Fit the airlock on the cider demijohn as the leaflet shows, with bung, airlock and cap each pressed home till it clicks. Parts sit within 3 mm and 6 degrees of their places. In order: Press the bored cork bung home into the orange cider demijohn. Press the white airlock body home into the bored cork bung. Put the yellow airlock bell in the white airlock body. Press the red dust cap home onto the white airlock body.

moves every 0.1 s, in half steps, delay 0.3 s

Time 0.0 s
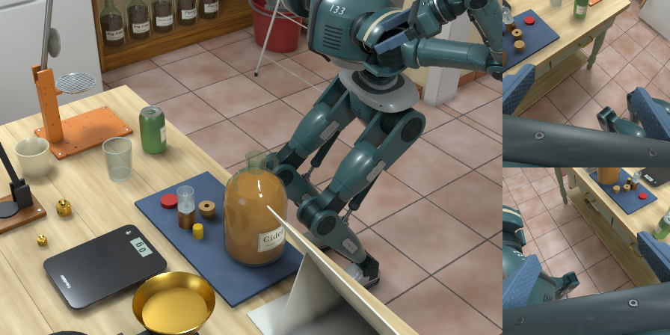C537 R515649705511557418403487478110e475677780 L573668594424561522528501596110e655690611

hold
B505501500
B517504500
B532507500
B545509500
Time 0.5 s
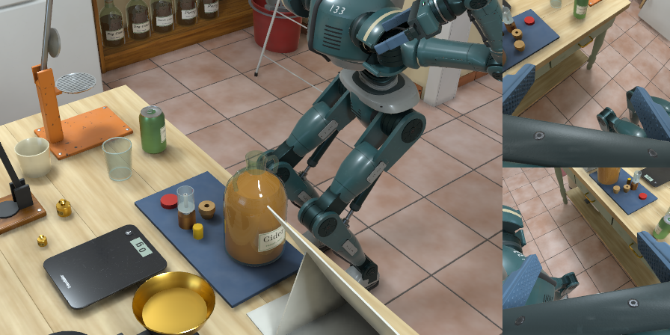C537 R515649705511557418403487478110e475677780 L573668594424561522528501596110e655690611

B550510501
B548510501
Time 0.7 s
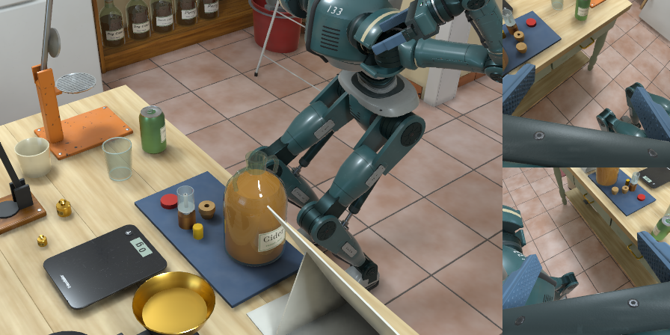C537 R513649703511557418403486478110e473677778 L572667592424561522528501596110e653690609

B538508500
B524505500
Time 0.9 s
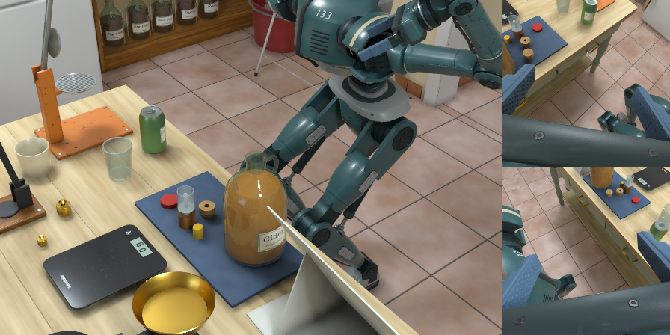C537 R503649695511557418403487478110e465677772 L561668584424561522528501596110e645690603

B509502500
hold
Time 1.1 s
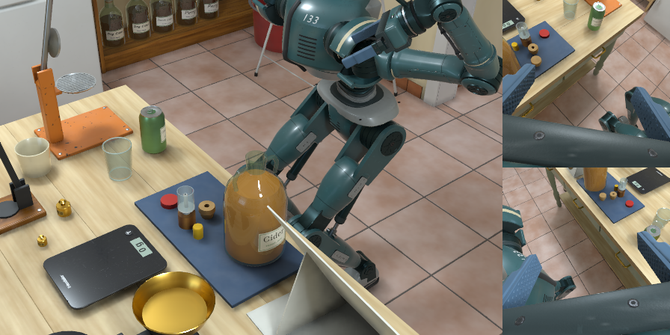C537 R496649689511557419403487478110e456677765 L554668578424561522528501596110e637690596

hold
hold
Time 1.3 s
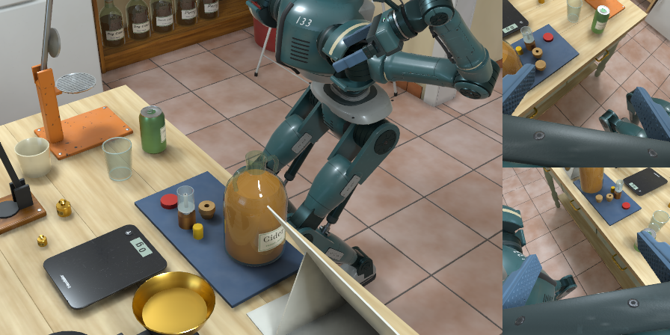C537 R490649684511557419403487478110e451677761 L549668574424561522528501596110e632690592

hold
hold
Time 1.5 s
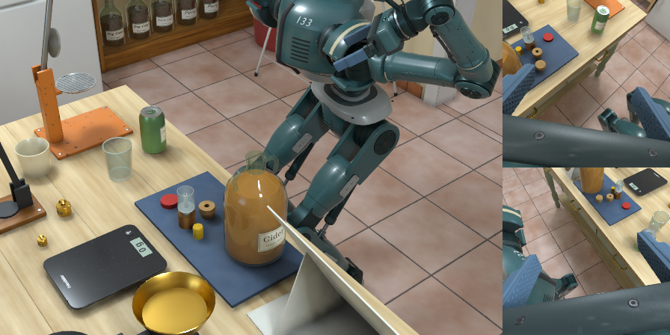C537 R491649685511557419403487478110e451677761 L550668574424561522528501596110e631690592

L498506500500500500460
L487534493500504500460
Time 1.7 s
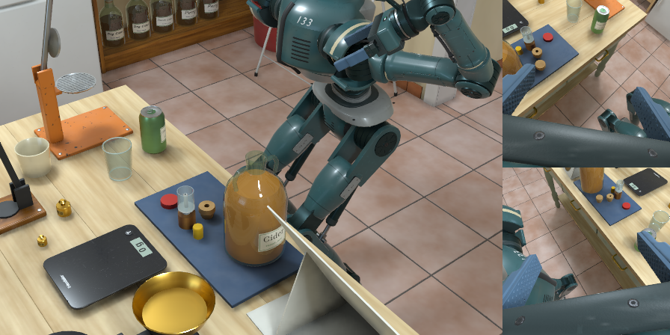C537 R491649685511557419403487478110e451677761 L550668575424561522528501596110e632690592

L475566489500506500460
L458582489500508500461
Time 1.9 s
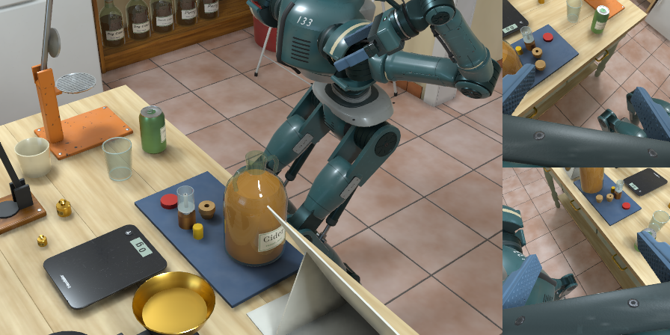C537 R491649685511557419403487478110e451677761 L550668575424561522528501596110e632690592

L445584494500506498500
L431582496501492492500
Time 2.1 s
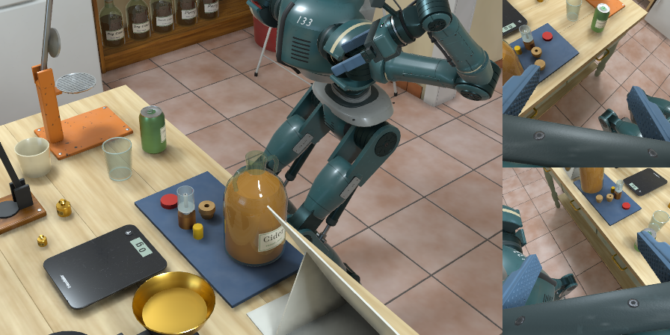C537 R491649685511557418403487478110e451677761 L549671574424561523529501596100e632692592

L425574497502476486500
L421570499504468483500
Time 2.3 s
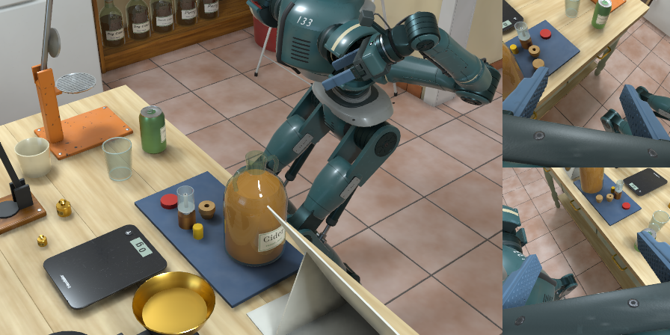C537 R491649685511557419403487478110e451677761 L543682572425561525533501594078e633695592

L420564501504466483500
L416560504502464484500
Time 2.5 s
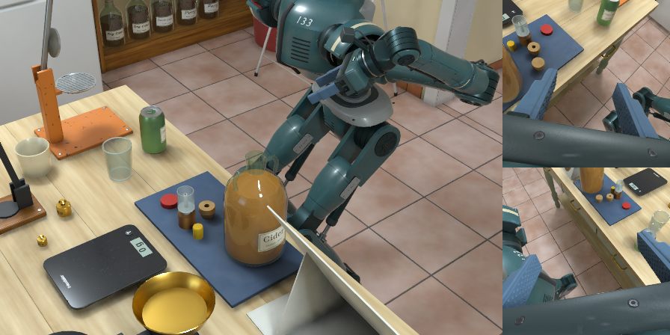C537 R491649685511557419403487478110e451677761 L535691572426564522528499596061e632695591

L416556504502466486500
L424552503502470486500
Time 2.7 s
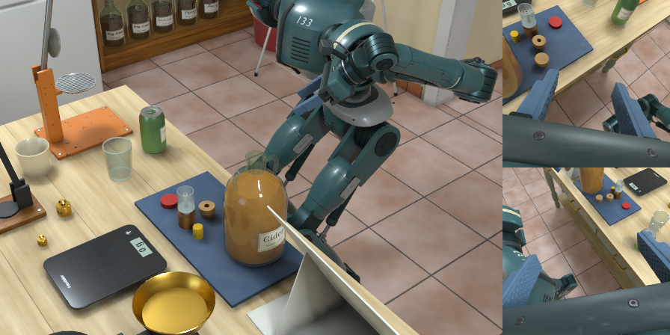C537 R491649685511557419403487478110e451677761 L526699572428568514516496599061e630693589

L434546500503474488500
L437544497503474490500
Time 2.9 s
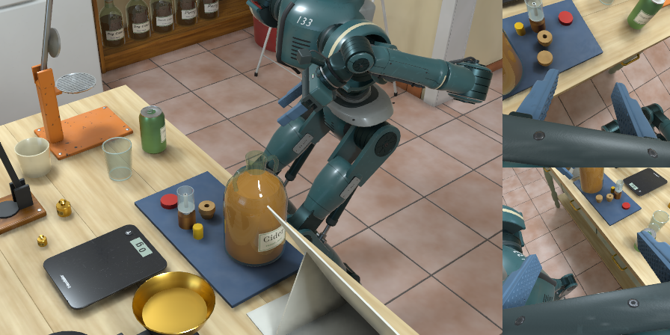C537 R491649685511557419403487478110e451677761 L519704572431572508506495600061e625691585

L443544491503474490500e380618439
L444542486503476490500e385600461
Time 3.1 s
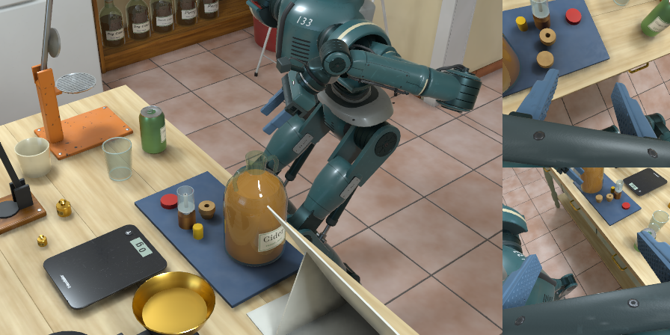C537 R491649685511557419403487478110e451677761 L509711573435576499492494599061e618692579

L446540486501476488500
L450544482502472486500
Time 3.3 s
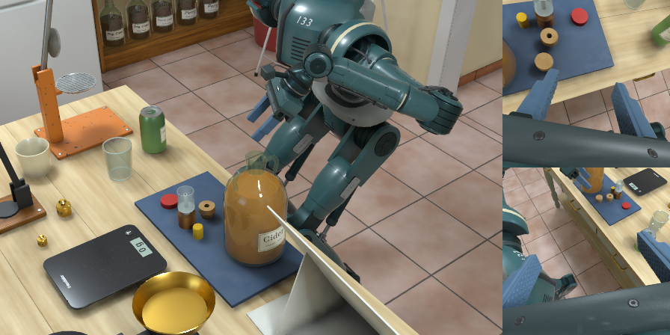C537 R491649685511557419403487478110e451677761 L502716572439579494482493598061e607701571

L453546475502470484500
L460544470502468482500
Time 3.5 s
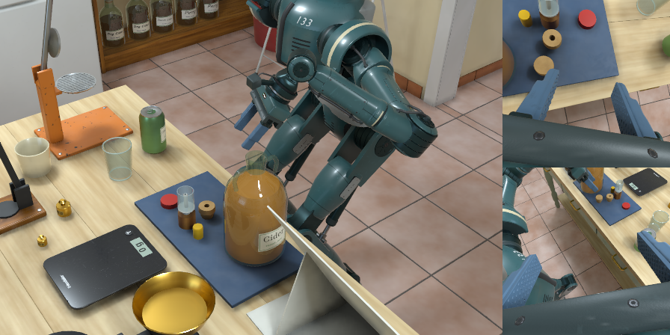C537 R491649685511557419403487478110e451677761 L496720570442581490473493596061e594713566

L466540466504468481500
L471538461504468483500
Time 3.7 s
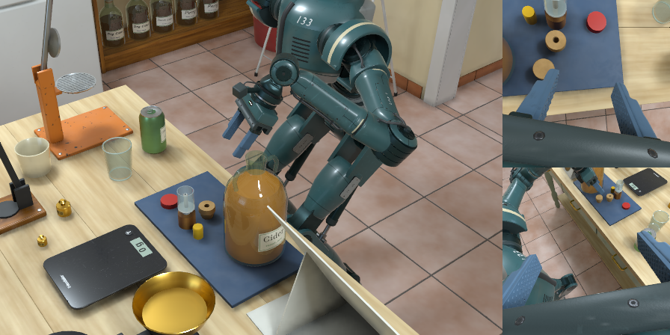C537 R491649685511557419403487478110e451677761 L491725568449584485462493592061e583719565

L479536460502470486500
L486528463503474488500
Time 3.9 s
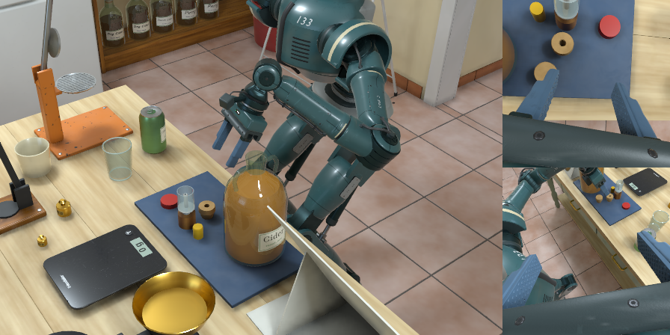C537 R491649685511557419403487478110e451677761 L486730564457588480450495587061e574721565

L491518473501482490500
L496510486
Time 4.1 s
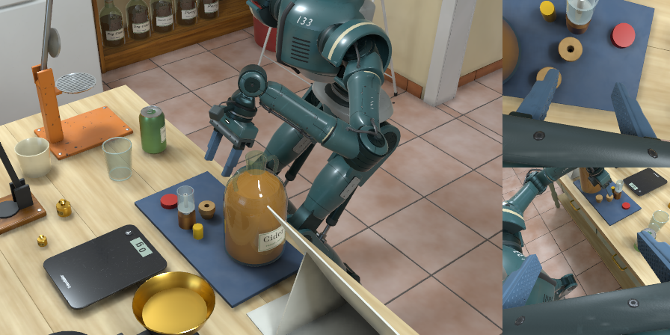C537 R491649685511557419403487478110e451677761 L483734560465591477440497580061e567723566

L500502496
hold
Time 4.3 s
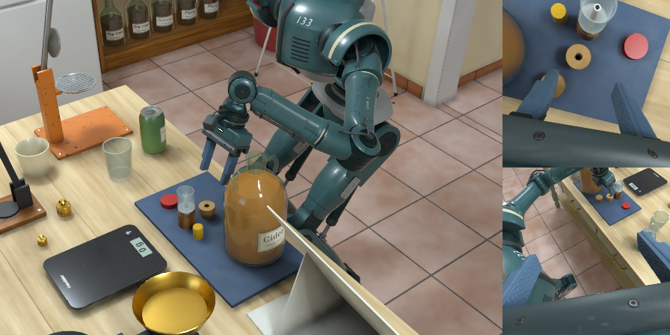C537 R491649685511557419403487478110e451677761 L482737557470592476434498575061e563723566

hold
L493524491500500500490
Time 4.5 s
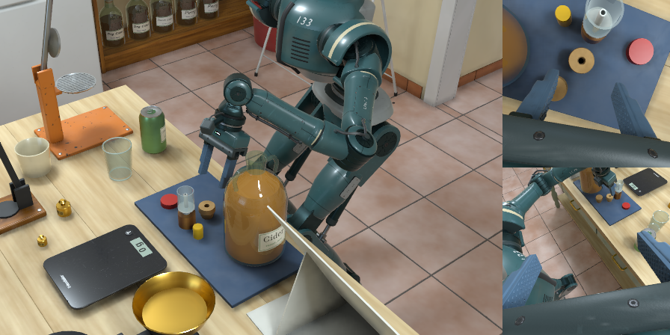C537 R491649685511557419403487478110e451677761 L482738555474593475431500573061e561723566

L488548481
L488560479
L488558479
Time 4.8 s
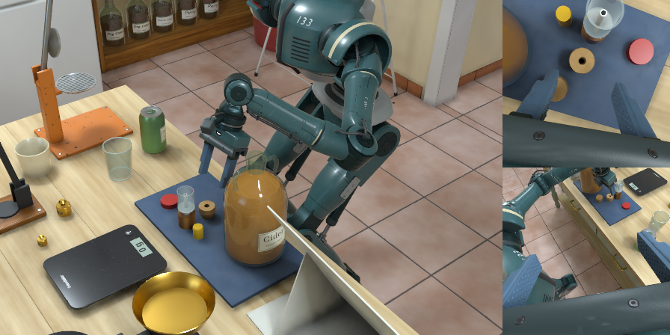C537 R491649685511557419403487478110e451677761 L482738555473593475432500573061e561723566

L490548483
L492534487
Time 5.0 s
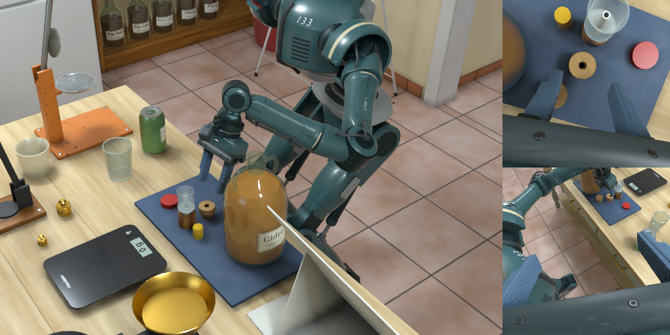C537 R491649685511557419403487478110e451677761 L480743553474593475432500573051e562725567

L497516492
hold
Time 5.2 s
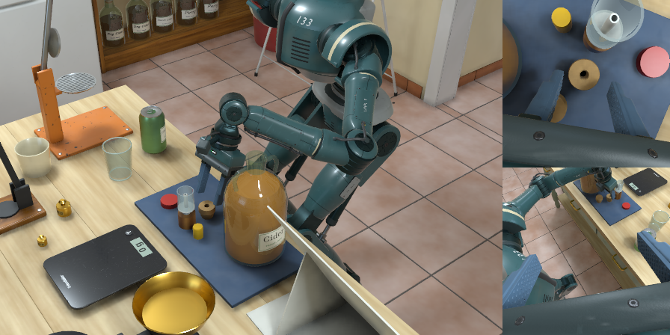C537 R491649685511557419403487478110e451677761 L479748551474593475432500573051e562727567

L500500500
L500500500500500500460
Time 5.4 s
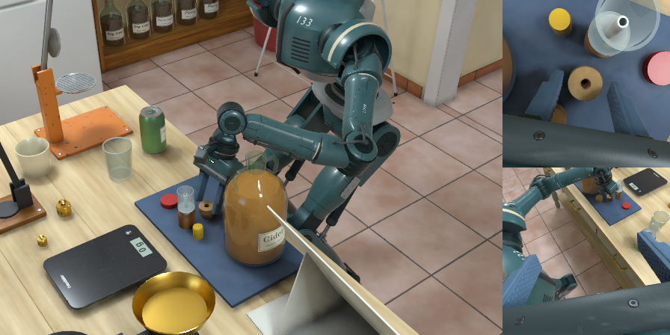C537 R491649685511557419403487478110e451677761 L478753549474593475432500573051e562728568

L500500500500500500460
L500500500500500500460
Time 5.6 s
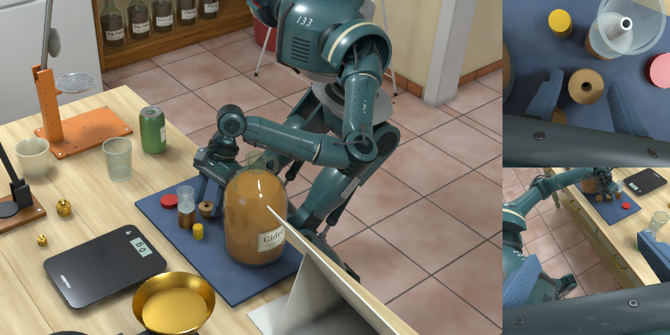C537 R491649685511557419403487478110e451677761 L478754549473593475432500573051e563728568

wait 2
L500500500500500500460
L500500500500500500461
hold
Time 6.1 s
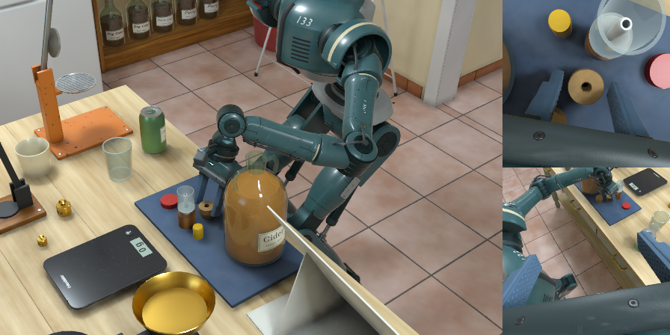C537 R491649685511557419403487478110e451677761 L478754549473593475432500573047e563728568

hold
hold
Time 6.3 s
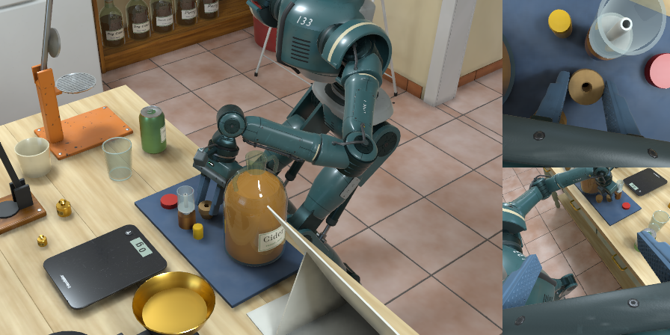C537 R491649685511557419403487478110e451677761 L478754549473593475432500573039e563728568

L500464500500496500500
L498426502500492500500
L494404505500492500500
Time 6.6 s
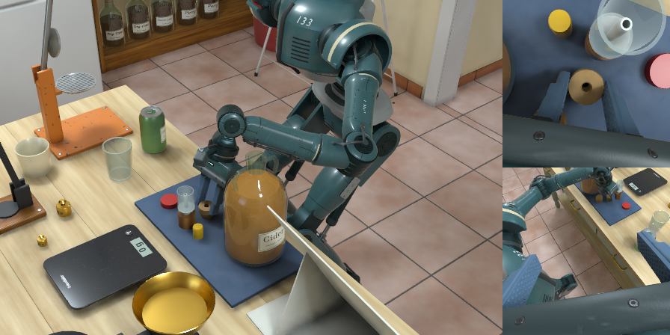C537 R491649685511557419403487478110e451677761 L478754549473593475432500573038e563728568

L492396503500490500500e461450496
L494394503500490500500e469428493
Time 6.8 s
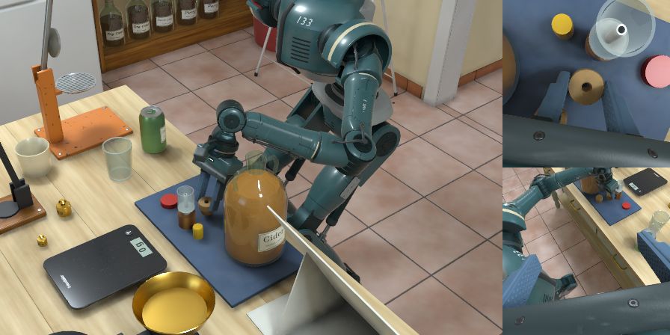C537 R491649685511557419403487478110e451677761 L478749549474593474430500571038e562727567

L498390502500490500500e479414494
L506390497500488500500e484414498
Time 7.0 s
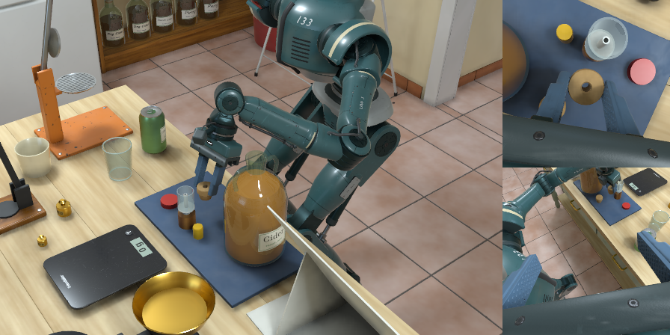C537 R491649685511557419403487478110e451677761 L477738549475593473428500569038e558723567

L513396490500490500500e494418503
L522398483500490500500e504414504
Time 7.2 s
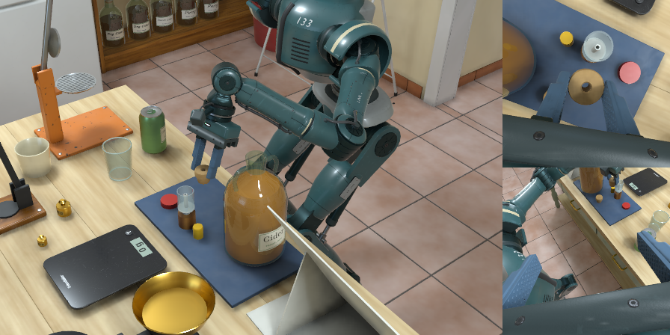C537 R491649685511557419403487478110e451677761 L477726550476593472425500566038e554716566

L537402476500488500500e519420506
L553410468500488502500e535428504
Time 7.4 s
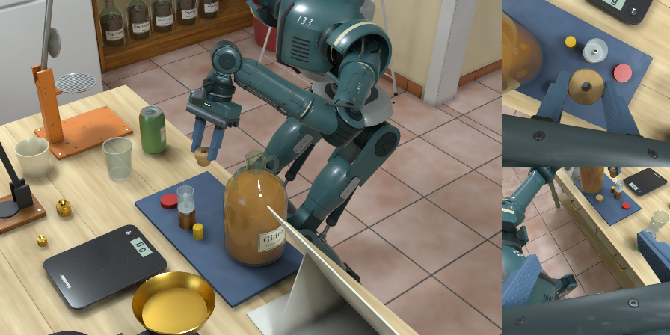C537 R491649685511557419403487478110e451677761 L477714549477593472422500563038e553706566

L566430460498490502500e549442502
L577448451498490500500e559456501
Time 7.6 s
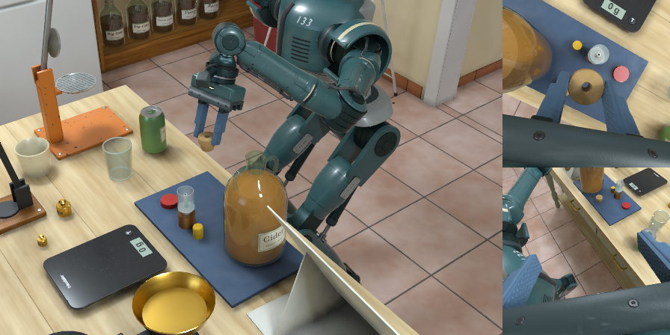C537 R491649685511557419403487478110e451677761 L480703547478593471420500560038e553697567

L583464448500490500500e563468501
L573480455500492500500e554482500
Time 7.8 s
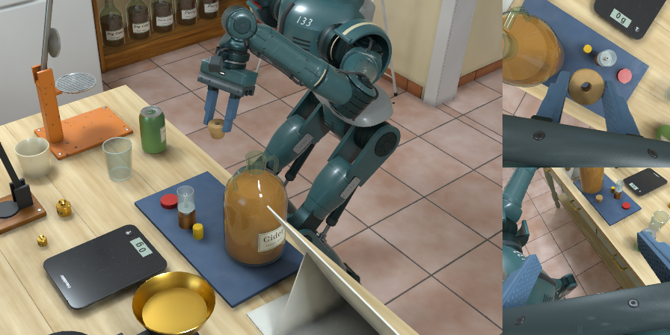C537 R491649685511557419403487478110e451677761 L485696545479593470418500557038e556689567

L556492465500494500500
L530498480
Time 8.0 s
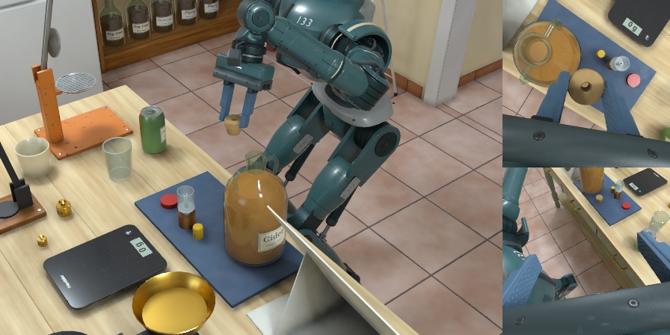C537 R491649685511557419403487478110e451677761 L493690539480593469416500554038e563684567

L509500493500498498500
hold
